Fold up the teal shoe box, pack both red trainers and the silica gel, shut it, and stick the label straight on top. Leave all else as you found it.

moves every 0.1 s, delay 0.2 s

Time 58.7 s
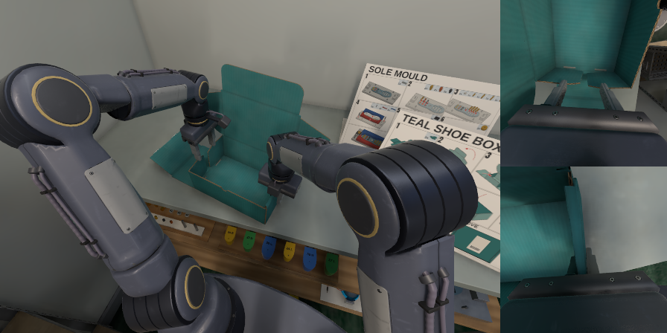C550 R519653340500600500587500451009e535548279 L462634374500600502450502413064e434544306 E523550

hold
R499499499500500500517
hold
hold
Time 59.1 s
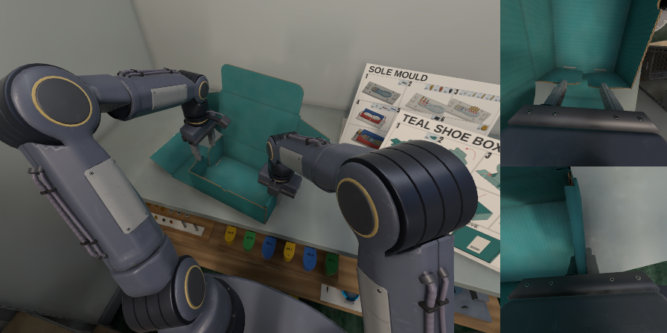C550 R519653340500600500587500451009e535548279 L462634374500600502450502413064e434544306 E523550

hold
R501500499
hold
R502500498500500499500
R505499497499500497500
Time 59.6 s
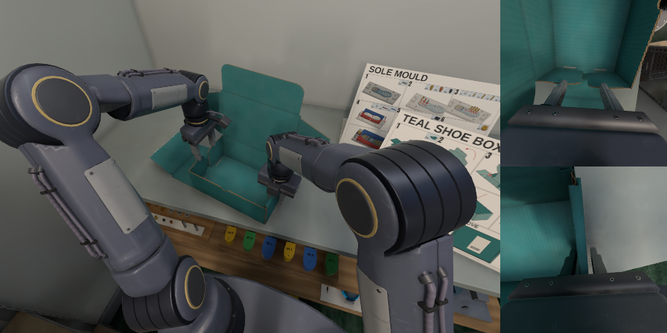C550 R518653340500600500587500451026e535548279 L462634374500600502450502413064e434544306 E523550

R508498496497500494500
R508498496496500493500
R506498496495500492500
R504498497496500493500
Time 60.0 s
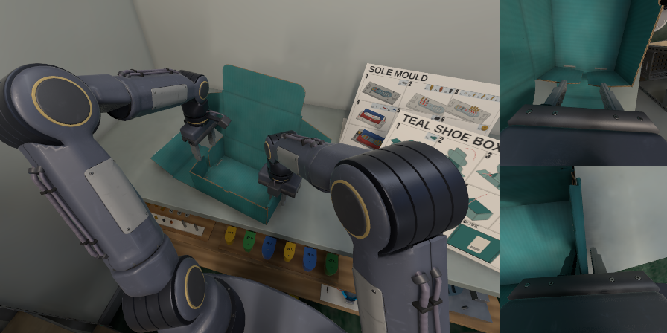C551 R521653340507600497587492452026e533549279 L462634374500600502450502413064e434544306 E523550

R502499498497500494500
R501500499498500496497
R500502499
R501505499499500498500 L501501499
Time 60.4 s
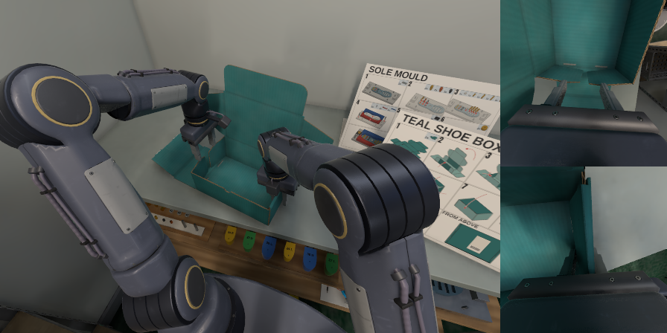C550 R522653339515599492586483452028e529551280 L462634374500600502450502413064e434544306 E523550

R501508498
R500512498499500498500
R500513498498500498496
R500514498499500498508
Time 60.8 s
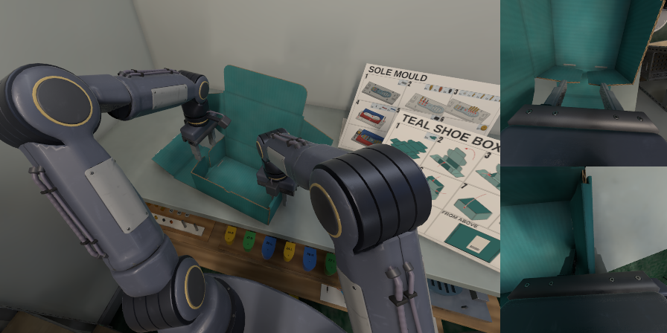C550 R522654339516598492586482452027e529552282 L462634374500600502450502413064e434544307 E523550

R500516499
R500517499
R500518499
R500519498
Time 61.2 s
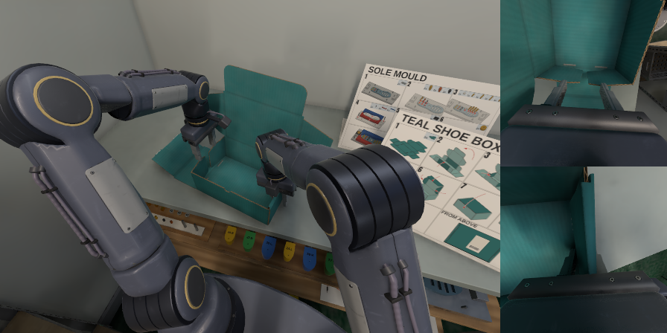C550 R522655340517598492586481452027e528553282 L462634375500600502450502413064e434544308 E523550

R500520498
R500522498
R500523498
R500500501500500500500 L500500501500500500500
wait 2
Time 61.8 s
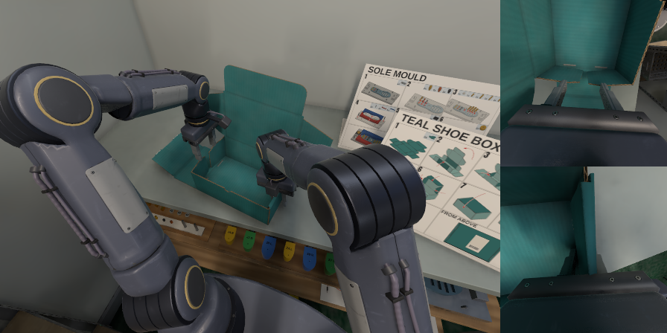C550 R522654340515598492586483452027e529552282 L462634375500600503450502413064e434544307 E523550

hold
hold
R501500499500500500490
R502497500500499500500
R504496499
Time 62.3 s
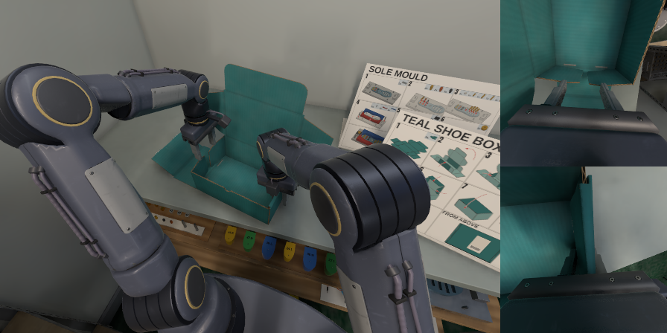C550 R522654340516598492586483452026e529552282 L462634375500600503450502413064e434544307 E523550

R505496498500499500500
R505498497500500499504
hold
hold
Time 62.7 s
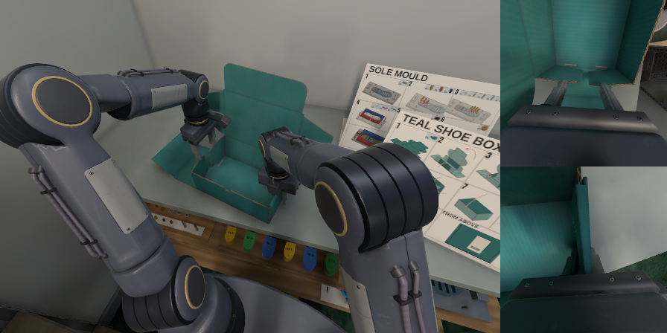C550 R523653340514599493587484453020e531551281 L462634374501600503450503413064e434544306 E523550

hold
hold
R501499499500500500500 L501499499500500500500
hold
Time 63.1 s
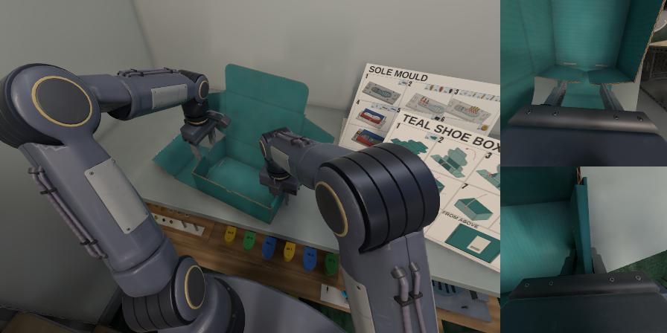C551 R524653339516598492587482453026e530551281 L462634374501600503450503413064e434544306 E523550

hold
hold
hold
L502498497499498501500
L504497495498496501500
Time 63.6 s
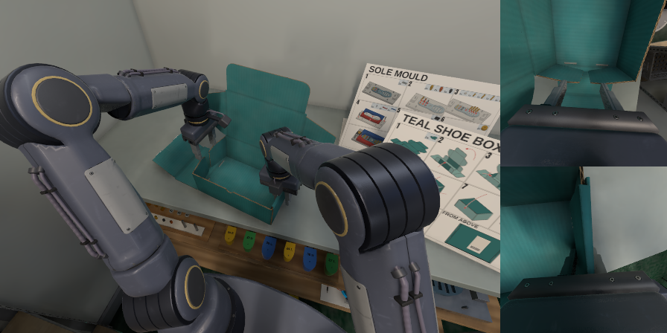C551 R524653339516598492587482453026e530551281 L462634374501600503450503413064e434544306 E523550

L506498493498497501500
L507499493
L505499495
hold
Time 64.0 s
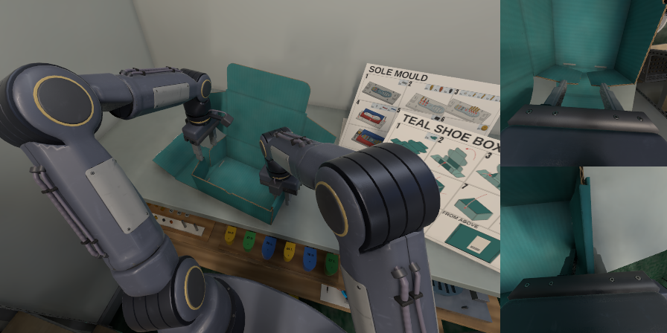C551 R524653339516598492587483453026e530551281 L464634372499600500453500411064e435544306 E523550

L501499499
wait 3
L499498499500500500516
L498497499
hold
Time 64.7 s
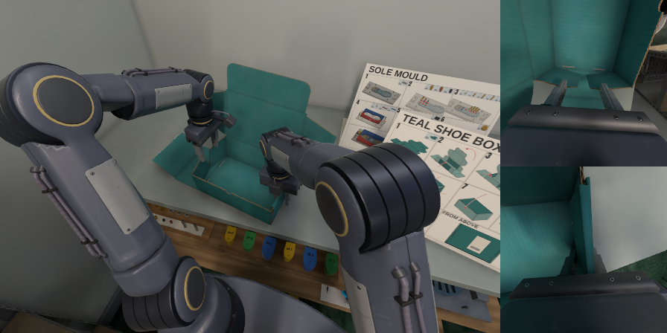C551 R524653339515598492587483453026e530551281 L465633372500600500453500412064e435544306 E523550

hold
L501502498
L501505498
L501507499
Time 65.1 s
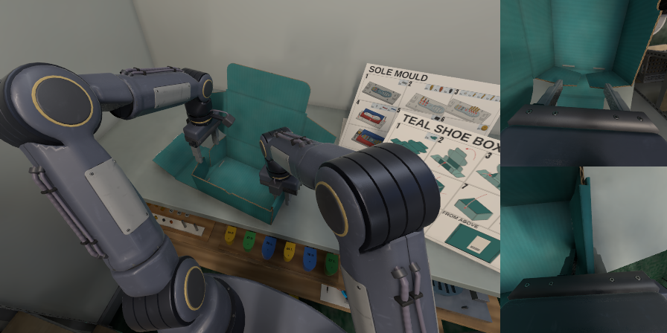C551 R524653339515598492587483453026e530551281 L464633372500600500453500412080e435544306 E523550

L501507498500500500485
R500500499 L502508498
L503509497
R501498498500500500497 L504509496
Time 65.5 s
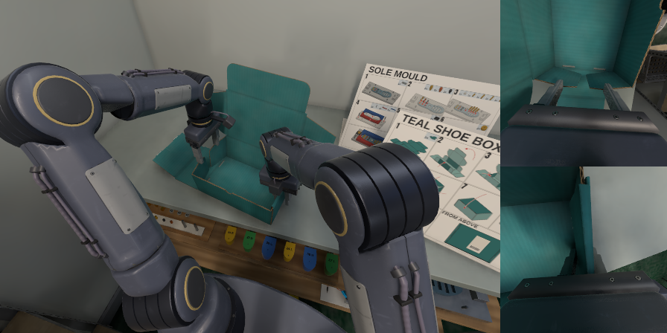C550 R524653340516598492587483453026e530552281 L465634373499600501453501412078e435544307 E523550

R503497498500499501509 L503509495
R504496497500499500490
R505498497
hold
